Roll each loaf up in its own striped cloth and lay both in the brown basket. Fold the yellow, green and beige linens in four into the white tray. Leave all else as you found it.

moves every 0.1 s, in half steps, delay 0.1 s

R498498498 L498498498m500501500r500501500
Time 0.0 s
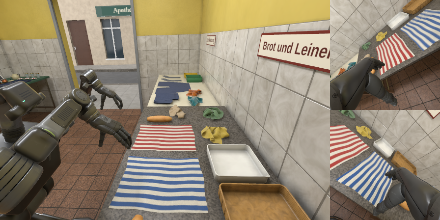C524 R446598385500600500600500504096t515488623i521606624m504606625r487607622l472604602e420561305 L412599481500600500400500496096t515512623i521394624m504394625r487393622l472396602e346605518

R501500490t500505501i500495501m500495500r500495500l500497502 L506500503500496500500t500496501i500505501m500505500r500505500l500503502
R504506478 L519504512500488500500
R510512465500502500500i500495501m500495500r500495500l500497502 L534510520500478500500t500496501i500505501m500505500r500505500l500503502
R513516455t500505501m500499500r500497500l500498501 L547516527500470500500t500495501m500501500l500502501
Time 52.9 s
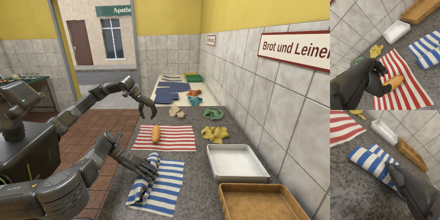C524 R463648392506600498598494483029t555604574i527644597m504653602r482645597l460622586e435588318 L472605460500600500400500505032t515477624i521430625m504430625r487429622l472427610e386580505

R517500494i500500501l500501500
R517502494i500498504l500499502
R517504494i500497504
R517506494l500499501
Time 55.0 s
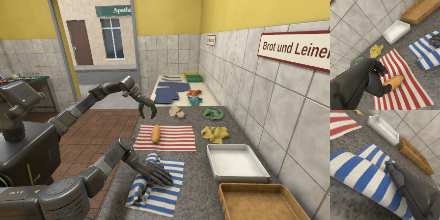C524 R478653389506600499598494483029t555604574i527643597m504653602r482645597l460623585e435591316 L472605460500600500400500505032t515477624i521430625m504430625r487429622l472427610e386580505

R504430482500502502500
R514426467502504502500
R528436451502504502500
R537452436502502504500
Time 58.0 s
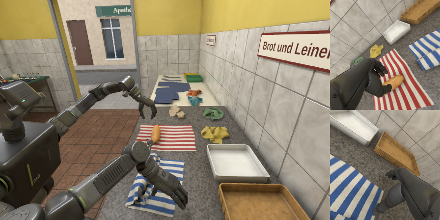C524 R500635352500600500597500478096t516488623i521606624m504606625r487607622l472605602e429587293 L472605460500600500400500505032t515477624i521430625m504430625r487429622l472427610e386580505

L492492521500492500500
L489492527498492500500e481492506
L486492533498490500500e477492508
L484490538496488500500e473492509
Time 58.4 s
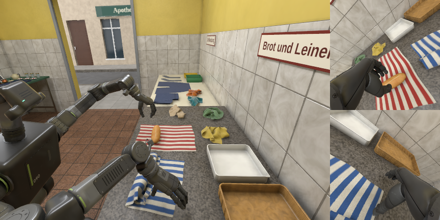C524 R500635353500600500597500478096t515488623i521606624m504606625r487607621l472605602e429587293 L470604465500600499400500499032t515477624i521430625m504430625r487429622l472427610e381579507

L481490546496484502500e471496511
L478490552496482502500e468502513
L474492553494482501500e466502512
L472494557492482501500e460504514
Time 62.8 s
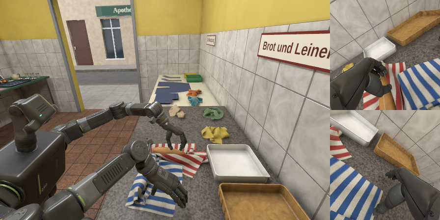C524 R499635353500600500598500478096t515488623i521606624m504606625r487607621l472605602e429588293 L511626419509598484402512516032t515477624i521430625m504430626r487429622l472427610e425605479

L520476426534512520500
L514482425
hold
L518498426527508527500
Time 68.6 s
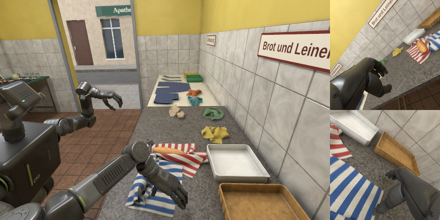C524 R500635353500600500597500478096t515488623i521606624m504606625r487607621l472605602e429587293 L420600487545589510411545500032t515477624i521430625m504430626r487429622l472427610e356636512

Le550516487
Le554514486
Le544510487
hold
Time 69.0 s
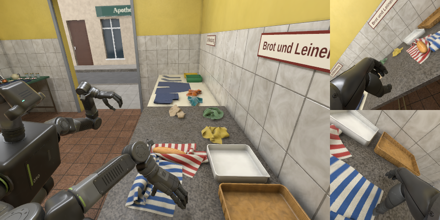C524 R500635353500600500597500478096t515488623i521606624m504606625r487607621l472605602e429587293 L420600487545589510411545500032t515477624i521430625m504430626r487429622l472427610e366639509

hold
hold
L520498498498500502500t500505500i500495500m500495500r500495500l500495500
L549498497497500506500t500510500i500489500m500489500r500489500l501491500e487480513
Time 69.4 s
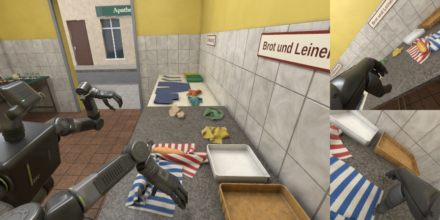C524 R500635353500600500597500478096t515488623i521606624m504606625r487607621l472605602e429587293 L420600487545589510411545500032t515477624i521430625m504430626r487429622l472427610e367639509

L573502496495500508500t500515500i500485500m500485500r500487500l501485500e484466518
L589502494493500507500t500517500i500483500m500483500r500485500l501487499e488454521
L598504491491502509500t500518500i500483500m500483500r500483500l500488497e496442520
L596504486493502509500t500515500i500487500m500486500r500485500l500490496
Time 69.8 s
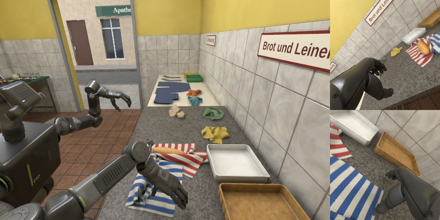C524 R500635353500600500597500478096t515488623i521606624m504606625r487607621l472605602e429587293 L437601486539592506408539498068t515494625i521411626m504412626r487413622l473410609e364629513

L586508485493500507500t500509500l499492496e509436513
L576508486493500505500m500497499e540468498
L575508480495502508500e576500482
L580512467499502512500
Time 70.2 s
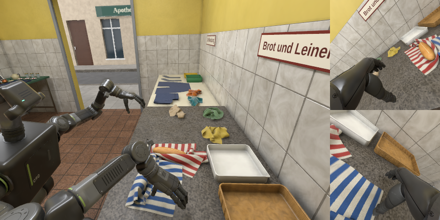C524 R500635352500600500597500478096t515488623i521606624m504606625r487607621l472605602e429587293 L455603484532595502405532497090t515506625i521401626m504401625r487401622l473404606e372620514

L584514453501502512500
L581518442500504514500
L575522438500504514500
L571524437501502512500
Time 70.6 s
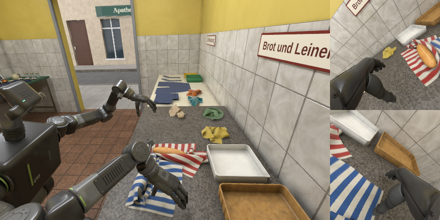C524 R500635352500600500597500478096t515488623i521606624m504606625r487607621l472605602e429587293 L472608474522598500402522499090t515506625i521401626m504401625r487401622l473404606e395621503

L571528439501502512500
L573530442500502514500
L573536444500502514500
L570542447501502512500
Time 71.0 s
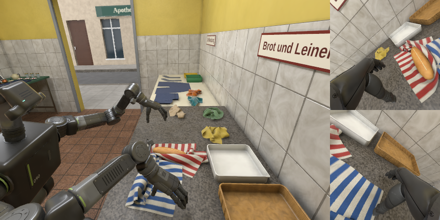C524 R500635352500600500597500478096t515488623i521606624m504606625r487607621l472605602e428587293 L488615461511599500401511501090t515506625i521401626m504401625r487401622l473404606e410621491

L566546453501500510500
L559546458499500508500
L548542465499500506500
L537532474500500504500
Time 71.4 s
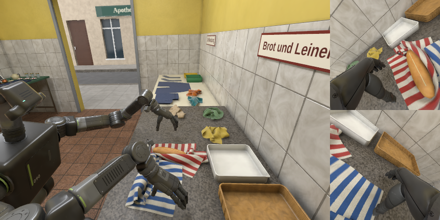C524 R500635352500600500597500478096t515488623i521606624m504606625r487607621l472605602e428587293 L502625452502600500400502501090t515506625i521401626m504401625r487400622l473404606e418621480

L524522483500500504500
L509508493
hold
hold
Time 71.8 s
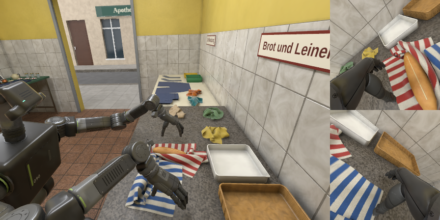C524 R500635352500600500597500478096t515488623i521606624m504606625r487607621l472605602e428587293 L506629449499600500400499502090t515506625i521401626m504401625r487400622l473404606e420621477

hold
hold
L498510498
L498524498
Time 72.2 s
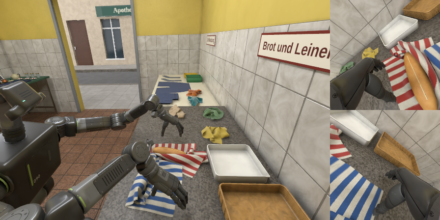C524 R500635352500600500597500478096t515488623i521606624m504606625r487607621l472605602e428587293 L506630449500600500400500501090t515506625i521401626m504401625r487400622l473404606e420622477

L498538498
L498546498
L498552496502500500500
L498550496
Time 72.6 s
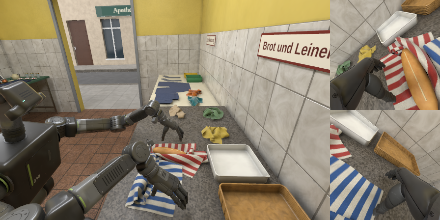C524 R500635352500600500597500478096t515488623i521606624m504606625r487607621l472605602e428587293 L506640449500600500400500501090t515506625i521401626m504401625r487400622l473404606e418627477

L498540496
L496526498
L496510498500500498500
L498502500
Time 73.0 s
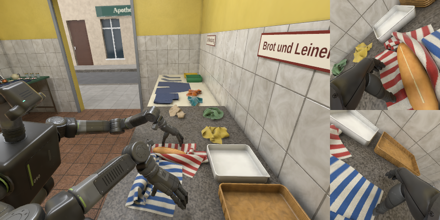C524 R500635352500600500597500478096t515488623i521606624m504606625r487607621l472605602e428587293 L506647448500600501400500501090t515506625i521401626m504401625r487400622l473404606e417631478

hold
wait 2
L498498498
L498500498
L498502500
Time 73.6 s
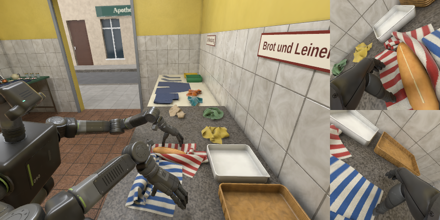C524 R500635352500600500597500478096t515488623i521606624m504606625r487607621l472605602e428587293 L506647448500600501400500501090t515506625i521401626m504401625r487400622l473404606e417631478

L498504500
L498504500
L498504500
L498506500
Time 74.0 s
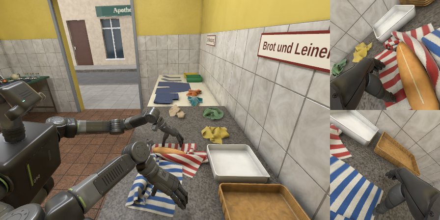C524 R500635352500600500597500478096t515488623i521606624m504606625r487607621l472605602e428587293 L506647448501600501400501501090t515506625i521401626m504401625r487400622l473404606e416632478

hold
Lm500499501
Lt500499500
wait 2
L497506506
L498504516500498502500
L501506530500494502500
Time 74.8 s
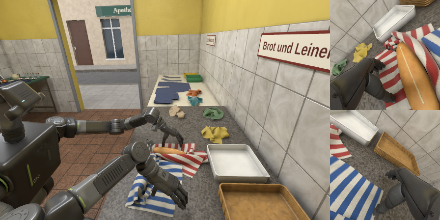C524 R500635352500600500597500478096t515488623i521606624m504606625r487607621l472605602e429587293 L506647449501600501400501501090t515506624i521401626m504400625r487400622l473404606e416632478

L501506542500492502500t500499500
L501504548500492504500
L501504550500490504500
L501506550500490502500t500499500
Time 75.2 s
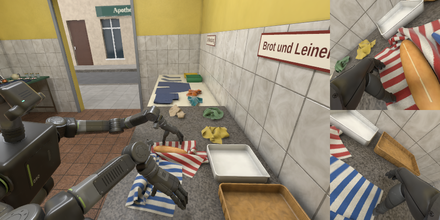C524 R500635352500600500597500478096t515488623i521606624m504606625r487607621l472605602e428587293 L507647457500600500400500496090t515505624i521401626m505400625r487400622l473404606e415631481

L499506550500488502500t499500500m498501501
L497504548500486504500t500501500m498501500
L495506544500484504500
L496506540500484502500m499502500
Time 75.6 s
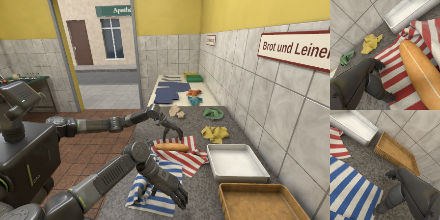C524 R500635352500600500597500478096t515488623i521606624m504606625r487607621l472605602e428587293 L507647467500600500401500488090t515506624i521401626m504400625r487400622l473404606e413630483

L494506538500484502500
L494506536500482502500m499501501
L494506534500482504500t499499500
L493506531500482504500
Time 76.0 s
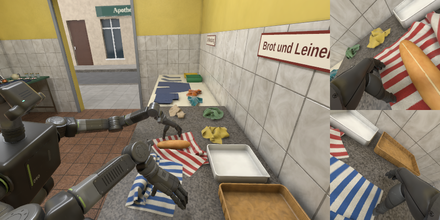C524 R500635352500600500597500478096t515488623i521606624m504606625r487607621l472605602e428587293 L507647474501600500403501476090t516506624i521401626m504401625r487400622l473404606e412630485

L493506531500482502500
L491506529500484502500
L491506525500484504500
L492506517500486504500
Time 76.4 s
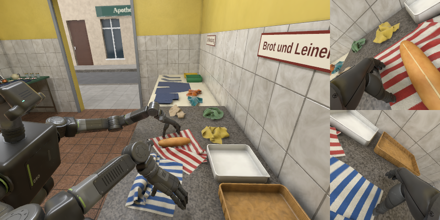C524 R500635352500600500597500478096t515488623i521606624m504606625r487607621l472605602e428587293 L506647480501600500406501465090t515506624i521401626m504401625r487400622l473404606e411630486

L493506511500490502500
L493506509500494502500m499501501
hold
hold
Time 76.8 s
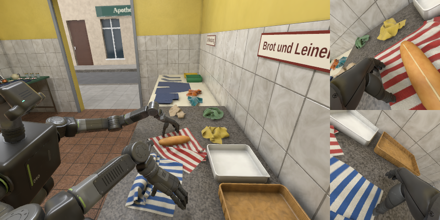C524 R500635352500600500597500478096t515488623i521606624m504606625r487607621l472605602e428587293 L505647482501600500408501460090t515506624i521401626m504401625r487400622l473404606e411630487

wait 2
L495506508500496504500
L492506515500490504500
L489506525500486504500m499501500
L487506531500482504500
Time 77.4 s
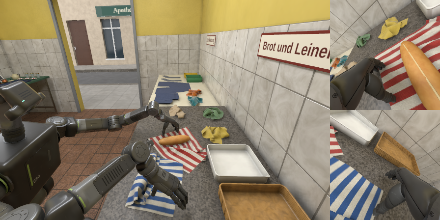C524 R500635352500600500597500478096t515488623i521606624m504606625r487607621l472605602e428587293 L504647484501600500410501456090t515505624i521401626m504401626r487400622l473404606e410630487

L486506535500480504500
L484506532498478504500
L481506530498478504500
L481506528500480504500m499500501
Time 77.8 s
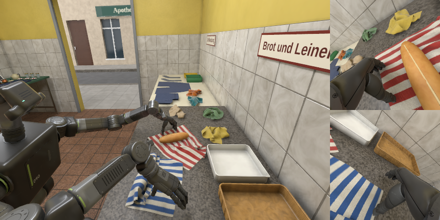C524 R500635352500600500597500478096t515488623i521606624m504606625r487607621l472605602e428587293 L502647490500600500417500444089t515505624i521401626m504401625r487400622l473404606e409629489

L479506526500480504500
L479506524500478504500m499500501
L477506524498478502500
L475506523498478502500
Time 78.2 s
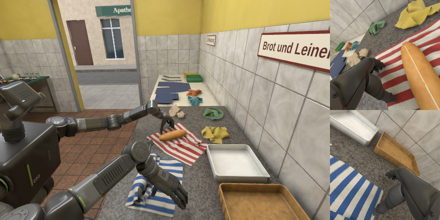C524 R500635352500600500597500478096t515488623i521606624m504606625r487607621l472605602e428587293 L499647495500600500426500433090t515505624i521401626m504401625r487400622l473404606e408630490

L472506521498478504500
L470504519498480504500
L468506517498480504500
L468506515500478502500
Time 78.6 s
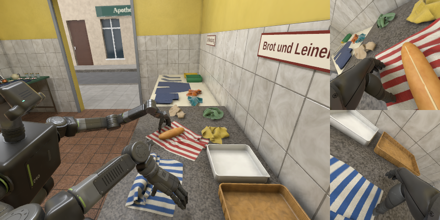C524 R500635352500600500597500478096t515488623i521606624m504606625r487607621l472605602e428587293 L493647500500600500436499423090t515505624i521401626m504400625r487400622l473404606e405630492

L469504511498478502500
L467504508498480504500
L465504506498480504500
L463504504498478502500
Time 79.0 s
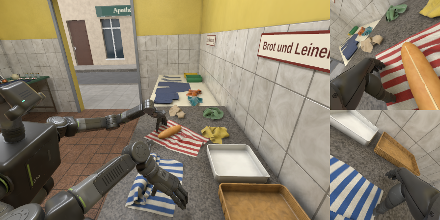C524 R500635352500600500597500478096t515488623i521606624m504606625r487607621l472605602e428587293 L487647502500600500448500414090t515505624i521401626m504400625r487400622l473404606e403632494

L461504504498478502500
L460504502498480504500
L458504501498480504500
L458504501498478502500
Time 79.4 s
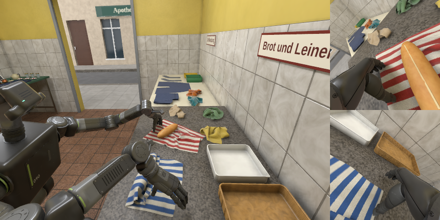C524 R500635352500600500597500478096t515488623i521606624m504606625r487607621l472605602e428587293 L480647502500600499461499408090t515505624i521401626m504400625r487400622l473404606e400633495

L456504499498478502500m499502500
L454504497498480502500
L450504495498480502500
L447502492498478502500
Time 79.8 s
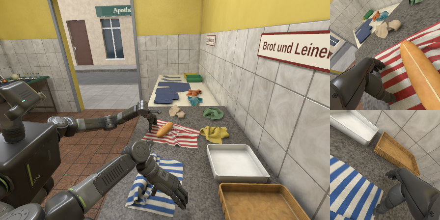C524 R500635352500600500597500478096t515488623i521606624m504606625r487607621l472605602e429587293 L471647502500600500475500403090t515505624i521401626m504401625r487400622l473404606e395629501

L445502492496480502500
L447502490496482502500m500501501
L457502489498486502500
L467502490498488502500
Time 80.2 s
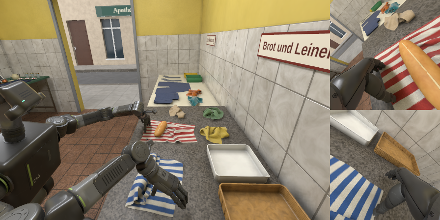C524 R500635352500600500597500478096t515488623i521606624m504606625r487607621l472605602e429587293 L461647500500600500488500401090t515505624i521401626m504401625r487400622l473404606e388617508

L481502494
L490502497
hold
L496504498
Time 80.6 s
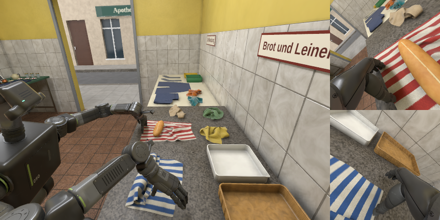C524 R500635352500600500597500478096t515488623i521606624m504606625r487607621l472605602e429587293 L458647500500600500492500400090t515505624i521401626m505400625r487400622l473404606e386614509

Rt500505502i500499501m500499500r500498500l500499500 L496502498t500498500m499502500l500502501e500484502
Rt500511501i500494501m500493500r500493500l500495503 L496486498498504502500t500493500i500506500m499507500r500506500l500507503e498472504
Rt500515501i500489501m500488500r500488500l500492504 L498460498498508502500t500488500i500511500m499512500r500511500l500512503e498466504
R498500498i500486501m499488500r500488500 L499430492498516500500t500488500i500510500m500512500r500511500l500512502e496460504
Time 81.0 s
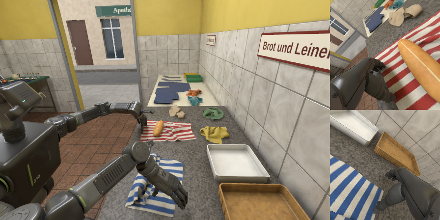C524 R500635353500600500597500478088t515496624i521599625m505599625r488600621l472600605e429587293 L458644499499600499489499401076t515499624i521407626m504407625r487406622l473411609e386610510

R498502498i500488500m499488500r500488500l501493503 L500412486500526500500t500488500i500510500m500512500r500511500l500511500e494458503
R498502498i500489500m500488500r500487500l501494503 L505420474500532500500t500489500i500510500m500512500r500511500l500509499e502466498
R498504498t499502498i500490500m500488500r500488500l500489503 L512440465500536500500t500489500i500510500m500512500r500511500l500510500
Rt499507500i500489500m500488500r500488500l500486502 L523456452500538500500t500490500i500511500m500512500r500512500l500504500
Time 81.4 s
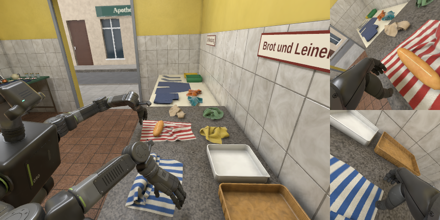C524 R500636353500600500597500478064t515504624i521583626m504584625r488584621l473590609e429587293 L459629495499600499467499405048t515484624i521420626m504422625r487420622l473425609e386603510

R498502500t500512500i500489500m500488500r500488500l500489500 L533460441500538500500t500491500i500512500m500505500r500511500l500504500
R498502500t500511500i500488500m500488500r500489500l500494499 L540464428500538500500t500497500i500506500m500505500r500506500
R498502498t500510500i500494500m500495500r500495500l500493499 L543470420500538498500t500497500i500504500m500503500r500503500
R498502498t500510500i500496500m500496500r500496500l500496500 L547476417500538498500t501493498i500506498m500503499e548482467
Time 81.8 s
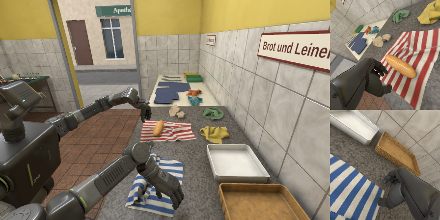C524 R500636353500600500597500478038t515517625i521570626m504570626r488571621l473577609e429588293 L468622481499600499442499418032t515477625i521430626m504430625r487430622l473429609e394600505

R498502498t500504499i500496499m500497499l500494500 L550480415500538500500t500500499i500502500m500501500
R498502500t500501500i500498500m500499500r500499500l499500500 L547484417500538500500t500497500i500502500m500501500
R498502500t500503500m500499500l500497500 L545490416500540500500t501489498i500505499m500503499
Rt501512498i500495499m500497499 L545498418500538498500t500502501i500499500m500501500
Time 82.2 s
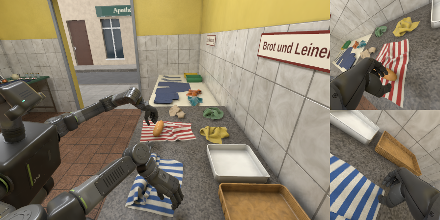C524 R500637353500600500597500478031t515522624i521568626m504569625r488569621l472573609e429588293 L478619463498600500421498438023t515472624i521435625m504432625r487431622l473429609e404597497

R498500498t500501500i500501500m500499500l501500500 L545502416500538498500t500503500m500499500
R498502498t500500501m500501500l500499500 L548506413498538498500t499506502
Rt500497501 L548510409498538500500e544500450
R498502500 L550516407500538500500t500501500e542500448
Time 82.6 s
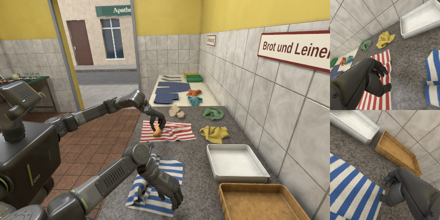C524 R500638353500600500597500478028t515525625i521568625m504568625r488569621l472571609e429588293 L489620445498600500407498463028t515475625i521432625m504432625r487431622l473429609e413598488

R498502500 L550518407500538498500
R498502500 L550522409500538498500
R498500500 L550524411498538498500
R498502500 L550528415498538498500
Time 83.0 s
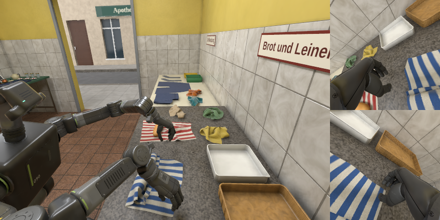C524 R500639353500600500597500478028t515526624i521568626m504569625r488569621l472571609e429589293 L501625426498600501400499490028t515475624i521432625m504431625r487431622l473429609e422600476

L547534421500538500500
R498502500 L542540430500534500500
L537550442498528498500
R496500502 L529550459498520498500e514522461
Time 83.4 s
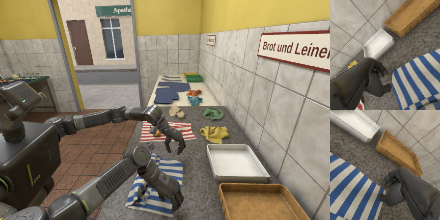C524 R501640353500600500597500478028t515526624i521568626m504569625r488569621l472571609e429589293 L510634410498600501401498515028t515475624i521432625m504431625r487431622l473429609e428604463

L519542472500514498500
L509524487500508498500
R498500500 L500510496
hold
